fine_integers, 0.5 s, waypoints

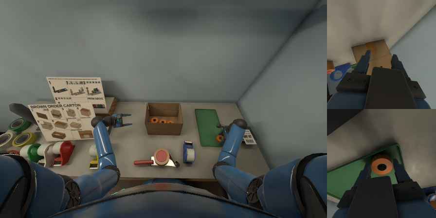R 449 -450 30, 2 10 -99, -97 26 0, 64. L 560 265 125, 48 -61 -62, 85 14 51, 60. Base. Head 0 52. Camera 105 0 844, 61 0 -79, 0 -100 0
44879,-45013,3023,-18626,24288,962,6436,55989,26474,12510,16293,15481,-988,6028,0,0,0,4,9092

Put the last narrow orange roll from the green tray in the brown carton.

45270,-44410,4886,-18557,24176,803,4851,55974,26493,12509,16293,15481,-987,6028,4,4,-1,1,9092
